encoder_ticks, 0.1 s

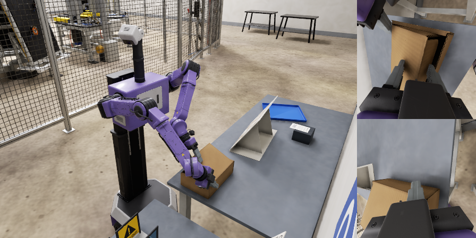R joints 111 -4 -3 61 -137 56 118, 679 -110 859, 25 59 -77, 25 -81 -54, 0. L joints 129 -13 45 96 -75 -53 33, 523 -61 897, 57 3 -82, -82 -5 -57, 55. Torso joints 713. Base. Camera 1171 -939 1733, -58 66 -47, 75 66 0
3316,2007,2014,2738,492,2686,3394,0,3520,1905,2558,3139,1199,1447,2420,55,713,0,0,2048

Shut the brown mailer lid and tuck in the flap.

3311,2006,2012,2732,490,2689,3397,0,3452,1965,2602,3069,1354,1387,2240,60,713,0,0,2048
